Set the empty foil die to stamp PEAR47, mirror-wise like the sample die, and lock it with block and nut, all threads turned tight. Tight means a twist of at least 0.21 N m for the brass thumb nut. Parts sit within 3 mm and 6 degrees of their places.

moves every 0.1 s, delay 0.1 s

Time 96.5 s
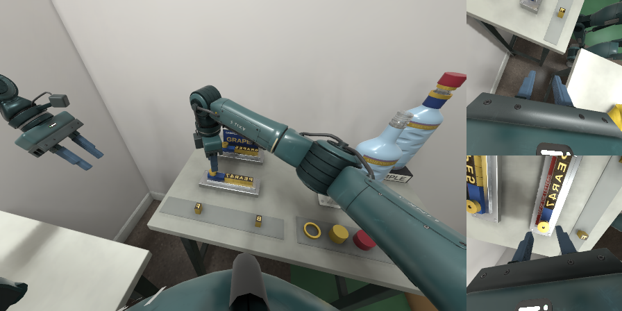C540 R483595351499600504531505405045e544554307 L408579334550587496492500400036e372553264

R506487493511488503500
R505488493511487503500
R505487492511487503500e524507499
R506487492511488503500
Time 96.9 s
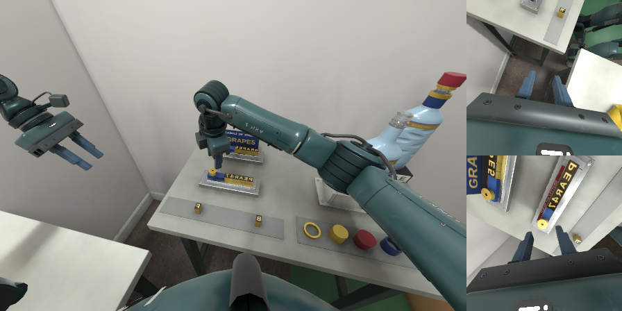C540 R485589348492598520547522414045e556555308 L408579334550587496492500400036e372553264

R505486492511488503500
R505486492511488503500
R505487492511488503500
R505487492511488503500
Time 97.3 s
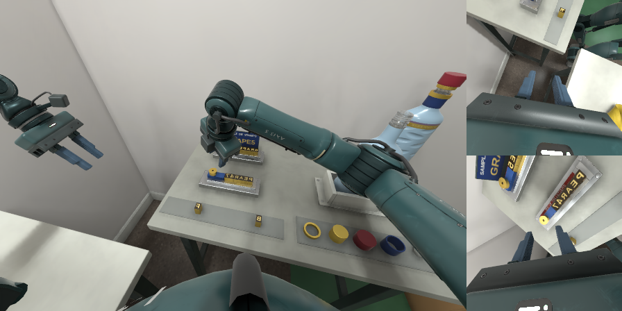C540 R487582345482592534560538430045e566557307 L408579334550587496492500400036e372553264

R504488493509489502500
R503490494508491502500
hold
R501499499
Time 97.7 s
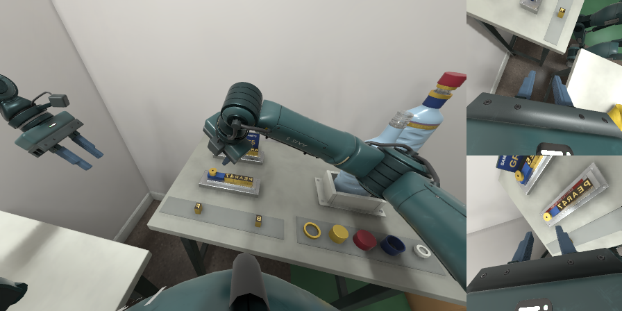C540 R489577341472585544569550447045e574557306 L408579334550587496492500400036e372553264

R500500500500500500500
hold
hold
hold
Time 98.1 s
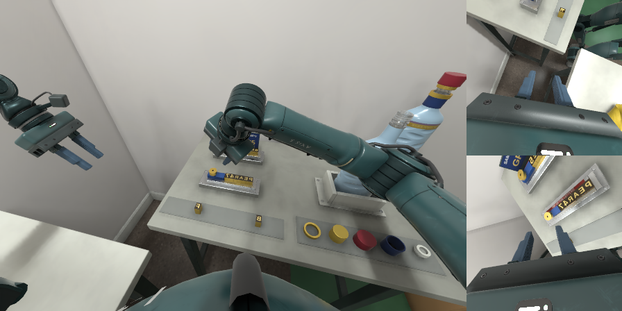C540 R490577341471585544569551448045e575557306 L408579334550587496492500400036e372553264

hold
hold
hold
hold
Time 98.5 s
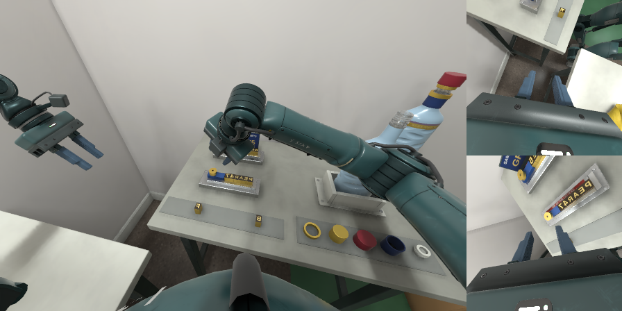C540 R490577341471585544569551448045e575557306 L408579334550587496492500400036e372553264

done
